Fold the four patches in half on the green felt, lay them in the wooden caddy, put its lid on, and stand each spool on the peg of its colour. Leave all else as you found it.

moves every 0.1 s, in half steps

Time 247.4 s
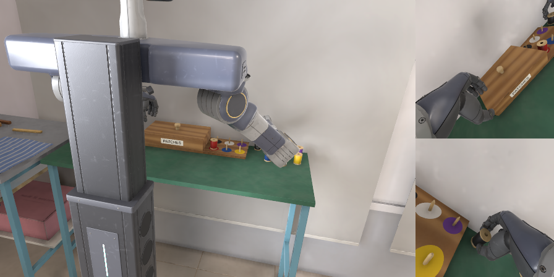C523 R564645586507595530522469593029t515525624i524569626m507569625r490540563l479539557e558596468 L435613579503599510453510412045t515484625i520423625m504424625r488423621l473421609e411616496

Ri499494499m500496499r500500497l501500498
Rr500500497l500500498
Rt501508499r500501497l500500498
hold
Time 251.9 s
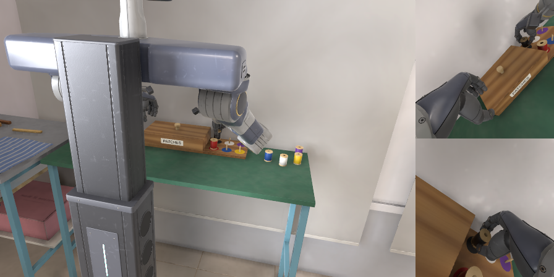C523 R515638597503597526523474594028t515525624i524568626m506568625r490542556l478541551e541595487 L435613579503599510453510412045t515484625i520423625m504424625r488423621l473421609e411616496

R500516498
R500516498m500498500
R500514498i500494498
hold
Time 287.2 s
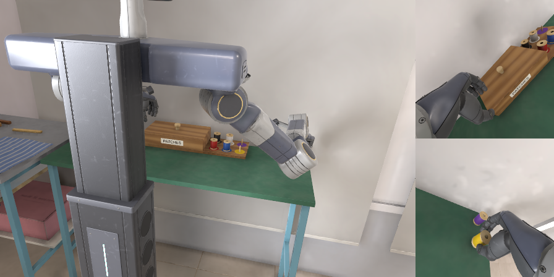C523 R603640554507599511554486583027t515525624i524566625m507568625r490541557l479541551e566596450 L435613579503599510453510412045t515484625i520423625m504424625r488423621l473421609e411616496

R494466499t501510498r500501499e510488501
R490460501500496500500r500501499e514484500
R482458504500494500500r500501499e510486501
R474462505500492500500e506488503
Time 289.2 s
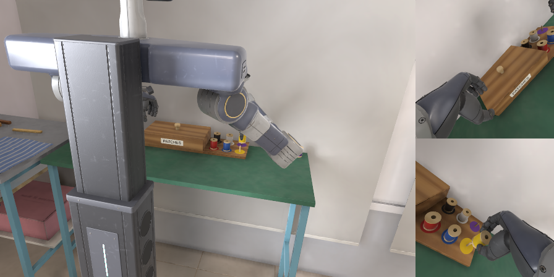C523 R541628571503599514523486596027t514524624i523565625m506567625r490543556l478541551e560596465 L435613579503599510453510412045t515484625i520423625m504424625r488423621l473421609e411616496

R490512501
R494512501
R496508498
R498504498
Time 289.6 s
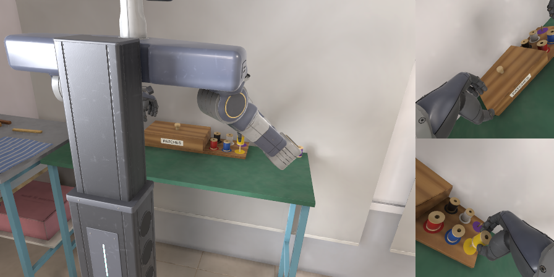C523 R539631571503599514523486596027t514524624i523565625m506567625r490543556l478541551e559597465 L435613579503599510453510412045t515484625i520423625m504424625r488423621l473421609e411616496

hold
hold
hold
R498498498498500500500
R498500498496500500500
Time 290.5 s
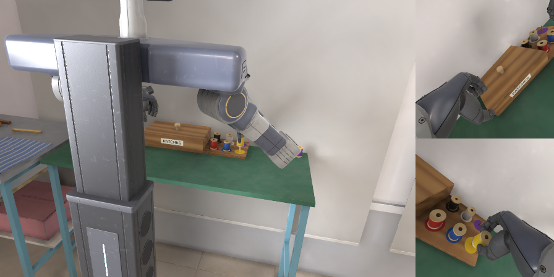C523 R539632571503599511522489597027t514524624i523565625m506567625r490543556l478541551e559596467 L435613579503599510453510412045t515484625i520423625m504424625r488423621l473421609e411616496

R500514498
R500514498
R500514498
R498514498
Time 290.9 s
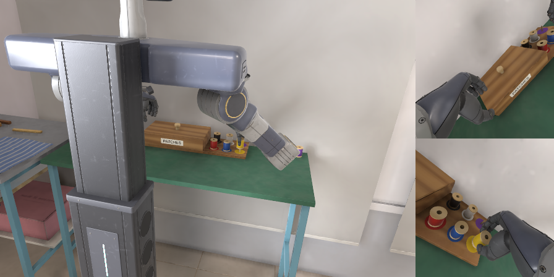C523 R539636571503599511523489597027t514524624i523565625m506567625r490543556l478541551e558598466 L435613579503599510453510412045t515484625i520423625m504424625r488423621l473421609e411616496

R498514498
R498516498
R500518498e500500500
R500516498
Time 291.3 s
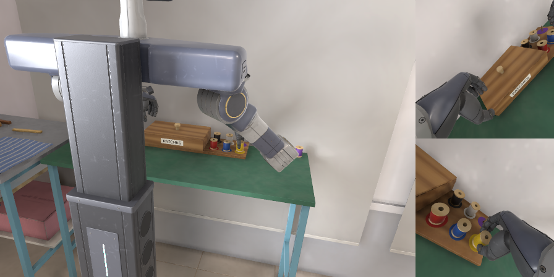C523 R539640571503599511522489597027t514525624i523565625m506567625r490543556l478541551e557599465 L435613579503599510453510412045t515484625i520423625m504424625r488423621l473421609e411616496

R500508498
hold
hold
Rt501506499i500498500m500498500
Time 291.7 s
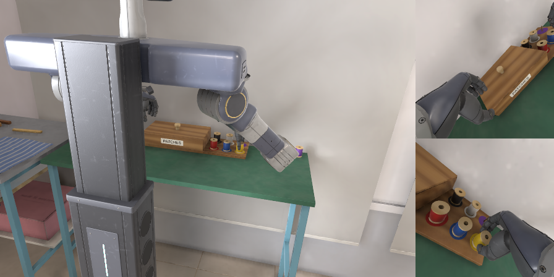C523 R539641571503599511523489597027t514525624i523565625m506567625r490543556l478541551e557599465 L435613579503599510453510412045t515484625i520423625m504424625r488423621l473421609e411616496

Rt500499500i500499500m500499500
Rt500498500i500501500m500501500
Rt500497500i500503500m500503500
Rt500497500i500504500m500504500
Rt500495500i500507500m500506500r500499502l500499501
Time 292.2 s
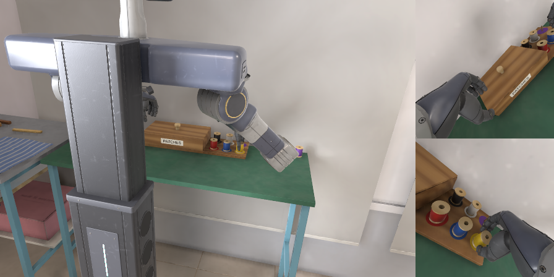C523 R539641571503599510523489597033t514521624i524568625m506570625r490543556l478541551e557599465 L435613579503599510453510412045t515484625i520423625m504424625r488423621l473421609e411616496

Rt501496500i500507500r500498506l500498505
Rm500503500r500499504
Rr500499503
Rr500499505l501500502
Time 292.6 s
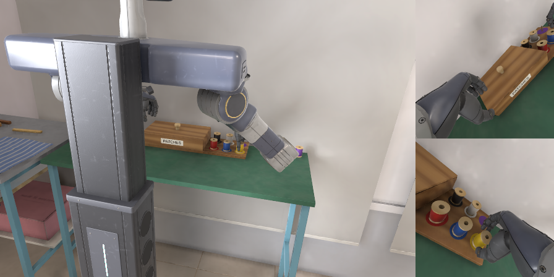C523 R539641571503599511523489597042t514518624i524575625m506575625r490541560l478539555e557599465 L435613579503599510453510412045t515484625i520423625m504424625r488423621l473421609e411616496

hold
Rr500500504l500500502
R500496498l500500502
hold
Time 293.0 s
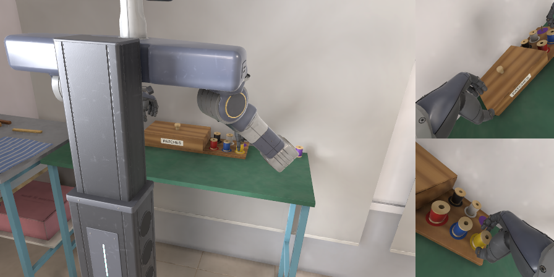C523 R539641571503599511523489597043t514518624i524575625m506575625r490540566l478539558e557599465 L435613579503599510453510412045t515484625i520423625m504424625r488423621l473421609e411616496

R500492498l500500502
R498488498
R498478498502500500500
R498468496504500500500l501500500
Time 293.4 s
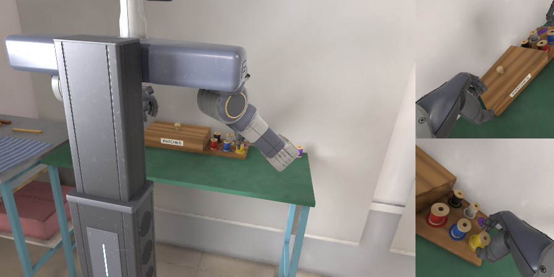C523 R539638571503599511522489597043t514517624i524575625m506575625r490540566l478539560e557598465 L435613579503599510453510412045t515484625i520423625m504424625r488423621l473421609e411616496

R504458496504500500500
R512454497504500500500
R512464499
hold
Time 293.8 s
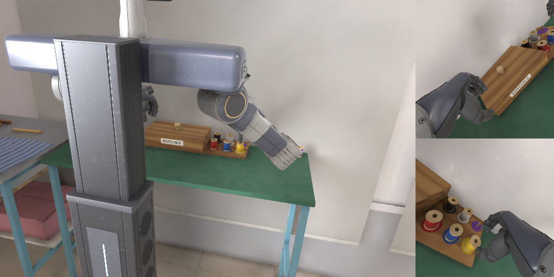C523 R541630571503599514522486596043t514517624i524575625m506575625r490540566l479539559e559597465 L435613579503599510453510412045t515484625i520423625m504424625r488423621l473421609e411616496

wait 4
R500500498
hold
hold
R500498498
hold
R502498498t501498500i500502500m500503500
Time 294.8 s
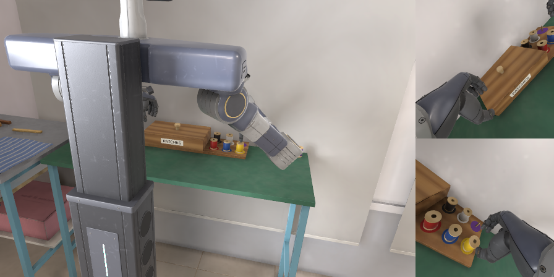C523 R541630571503599514522486596043t514517624i524575625m506575625r490540566l479539559e559597465 L435613579503599510453510412045t515484625i520423625m504424625r488423621l473421609e411616496

R514496498502502498500
R528494499502506498500i500502500e508494495
R536494498502508500500e509492493
R540494498504506500500e509496491
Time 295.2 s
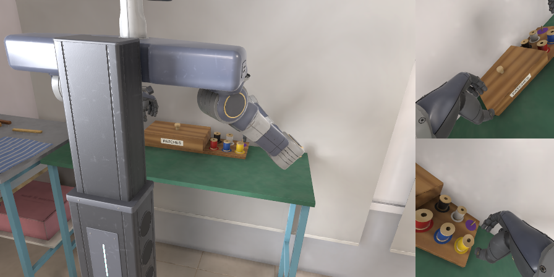C523 R546629571504599514525485596047t515516624i524577625m506578625r490540566l479539559e561596464 L435613579503599510453510412045t515484625i520423625m504424625r488423621l473421609e411616496

R546494499506508499500e507498489
R552494498504508498500
R556494498504508498500
R560496499506510497500
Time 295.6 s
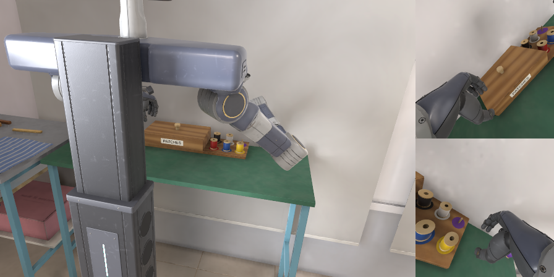C523 R558628571506598517531481593047t515516624i524578625m506578625r490540566l479539559e562595461 L435613579503599510453510412045t515484625i520423625m504424625r488423621l473421609e411616496

R564496499506512497500
R570498498506512497500
R578498497506512497500e511490493
R582500499506514497500e514488496
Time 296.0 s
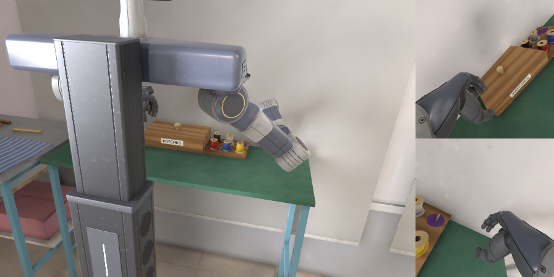C523 R574628571510597521539477589047t515516624i524578625m506578625r490540566l479539559e564594459 L435613579503599510453510412045t515484625i520423625m504424625r488423621l473421609e411616496

R591502500508514497500e510488501
R595502499508514497500e506490503
R592504498506516497500e505488508
R582508499506516495500e503490512
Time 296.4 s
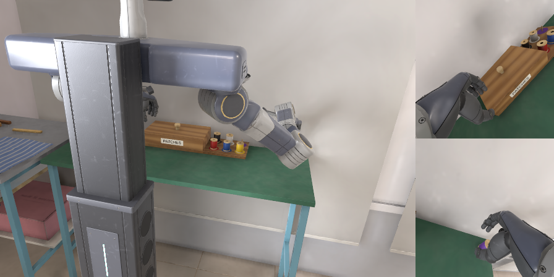C523 R595629572514596524548473583047t515516624i524578625m506578625r490540566l479539559e566592459 L435613579503599510453510412045t515484625i520423625m504424625r488423621l473421609e411616496

R566512499506514495500e501492512
R550518498504510498500
R536526498502506498500
R526532499502504498500
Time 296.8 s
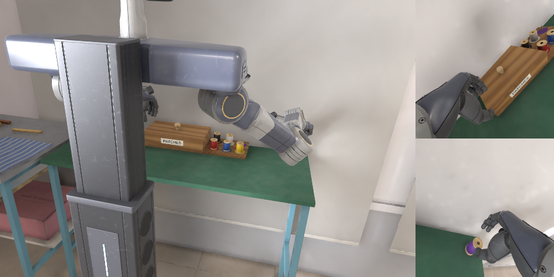C523 R608634572517595525554469578047t515516624i524578625m506578625r490540566l479539559e566591461 L435613579503599510453510412045t515484625i520423625m504424625r488423621l473421609e411616496

R512532499
R502526498
R498520498500500500500
R498518498
